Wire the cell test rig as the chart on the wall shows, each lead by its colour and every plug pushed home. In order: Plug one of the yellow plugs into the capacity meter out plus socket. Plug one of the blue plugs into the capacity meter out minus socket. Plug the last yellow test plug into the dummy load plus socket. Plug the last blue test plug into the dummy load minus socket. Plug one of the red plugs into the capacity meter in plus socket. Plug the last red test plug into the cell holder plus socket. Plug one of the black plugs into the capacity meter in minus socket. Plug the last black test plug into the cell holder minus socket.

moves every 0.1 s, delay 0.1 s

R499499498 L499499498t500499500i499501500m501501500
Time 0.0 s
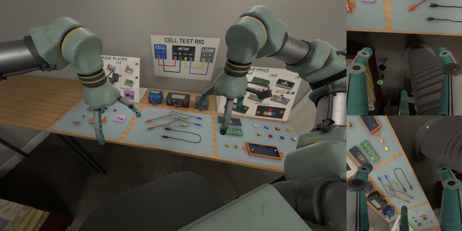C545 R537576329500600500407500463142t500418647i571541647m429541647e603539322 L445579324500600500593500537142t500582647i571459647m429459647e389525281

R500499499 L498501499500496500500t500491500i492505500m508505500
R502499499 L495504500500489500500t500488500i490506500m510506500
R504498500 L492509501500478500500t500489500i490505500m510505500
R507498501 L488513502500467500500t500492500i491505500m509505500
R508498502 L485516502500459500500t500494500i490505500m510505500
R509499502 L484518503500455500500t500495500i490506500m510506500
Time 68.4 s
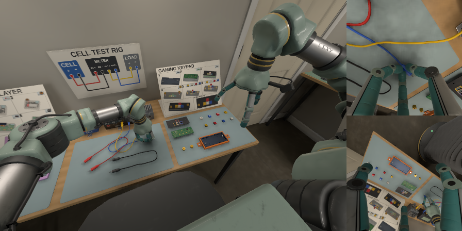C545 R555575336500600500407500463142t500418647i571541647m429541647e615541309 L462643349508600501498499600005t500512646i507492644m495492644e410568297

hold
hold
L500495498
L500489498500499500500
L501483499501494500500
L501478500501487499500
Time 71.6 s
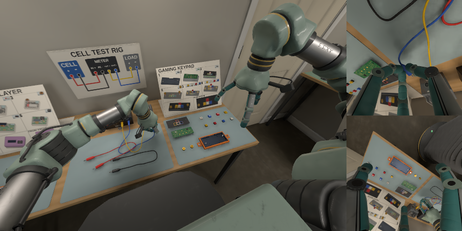C545 R555575336500600500407500463142t500418647i571541647m429541647e615541309 L470632356515597521403518483005t500512646i507492644m495492644e411579294

L487505537500498499500
L486508540
L486510537
L489509531
L491506523
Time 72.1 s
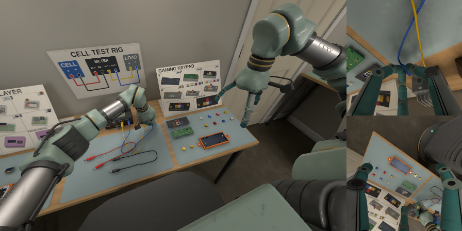C545 R555575336500600500407500463142t500418647i571541647m429541647e615541309 L465635371515597520404519482005t500512646i507492644m495492644e419577297

L494503516
L495500511
L496499508
L497498506
hold
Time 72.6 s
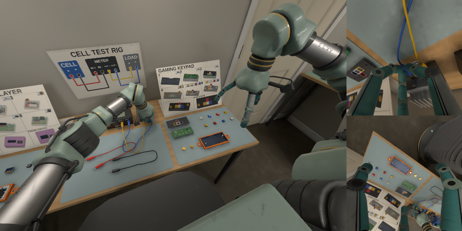C545 R555575336500600500407500463142t500418647i571541647m429541647e615541309 L463637377515597521404519482005t500512646i507492644m495492644e427576299

hold
hold
hold
L499498499501500500500t500477486i478516481m521518480
L499497500502499501500t500475484i475518478m524519477
L498496501504498501500t500474483i474518477m524520476
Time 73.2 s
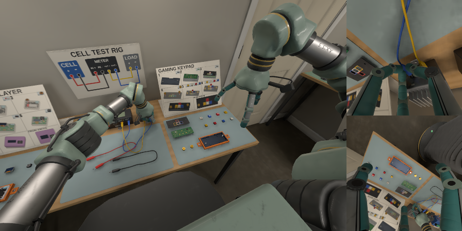C545 R555575336500600500407500463142t500418647i571541647m429541647e615541309 L463637378515597521404519482005t500512646i507492644m496492644e428575300

L498496502505498501500
L497496503505498501500i474519477
L497496504505498502500
L497497505506498502500
L497497505506498502500
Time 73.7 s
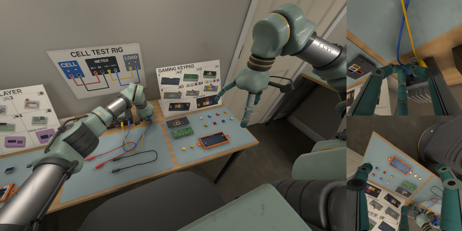C545 R555575336500600500407500463142t500418647i571541647m429541647e615541309 L462636380513596526404519480004t500511646i507492644m497492643e426576299

L497497506506498502500
L496497507506499502500
L496497507506499502500
hold
Lm521521477
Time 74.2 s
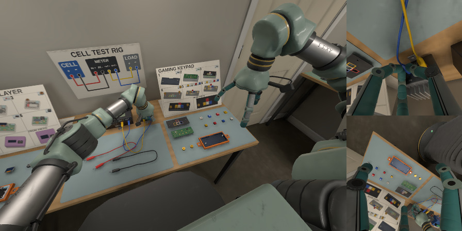C545 R555575336500600500407500463142t500418647i571541647m429541647e615541310 L462636381511594532404518479004t500512646i508493644m498492643e425577299

hold
hold
L498497500
L499497496
hold
L500497496
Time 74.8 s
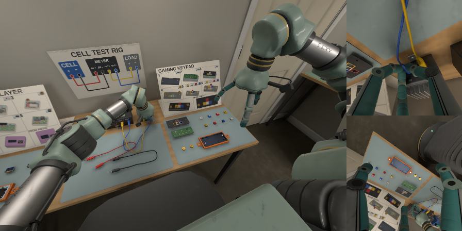C545 R555575336500600500407500463142t500418647i571541647m429541647e615542310 L462636381510594534404517479004t500512646i508493644m498492643e423578299

Lm521522477
hold
hold
hold
L499497498t500486493i486510490m512511490
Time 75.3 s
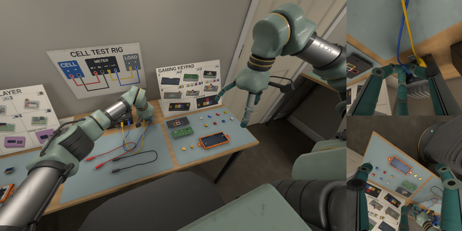C545 R555575336500600500407500463142t500418647i571541647m429541647e615541309 L462636380509593535404517480004t500512646i507493644m497492644e422578298

Lt500499500i499500500m501500500
L499496497t500502500i501499500m499499500
L500495495t500503500i502499500m498499500
L502493492t500504499i503499499m497498499
L502491490t500504500i504499500m494497500
L502492491t500504500i505499501m492498501
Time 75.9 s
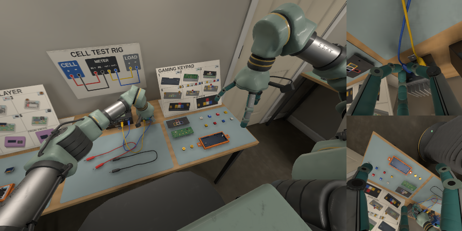C545 R555575336500600500407500463142t500418647i571541647m429541647e615541309 L462635379509593535404517480011t500516646i510491644m494490644e421578298

L501494494t500503501i505499502m492500502
Li504499502m493501502
hold
Li502500501
hold
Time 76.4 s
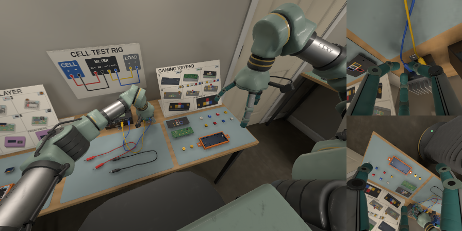C545 R555575336500600500407500463142t500418647i571541647m429541647e615541309 L463634378509593535404517480022t500520647i516490647m484490646e419577297

L497495495500501500500t500501500i502500500m498499501
L494489488499502501500
L484484478498508504500t500501500
L473481467496516508500t500501500m499500500
L461483459494523511500
L454486454493526512500
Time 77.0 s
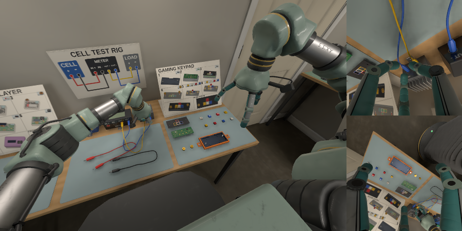C545 R555575336500600500407500463142t500418647i571541647m429541647e615541309 L458629371508594532401512489025t500521647i518490647m482489647e413575296

L451489454492525511500
L450492454493524509500
L449494454493522508500
L449496454493522508500
L448498455493521507500
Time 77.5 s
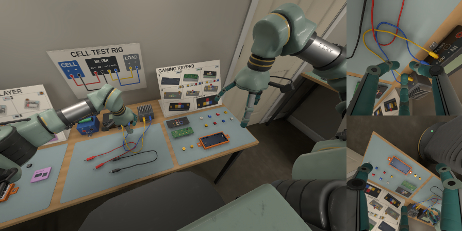C545 R555575336500600500407500463142t500418647i571541647m429541647e615542309 L439626354503598521402499521025t500521647i518490647m482490647e393567288

L448499456492521507500
L448501456492522507500
L448502456492523506500
L448504456491525506500
L448507457490527506500
